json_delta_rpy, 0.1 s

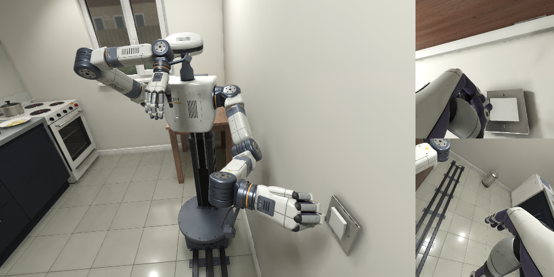R 382 6 1287, 0 0 -100, 100 0 0, 96, tips 15 -12 123, 21 106 124, 4 106 125, -13 107 122, -28 104 102. L 711 477 1167, -28 93 -24, -84 -36 -40, 0, tips 21 -44 80, 17 -48 125, 6 -43 75, -10 -40 66, -22 -39 60. Base. Camera 1036 323 1532, -85 -21 -47, -20 98 -7

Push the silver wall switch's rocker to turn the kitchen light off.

{"left": {"position": {"x": -1.1, "y": 5.6, "z": -0.1}}}
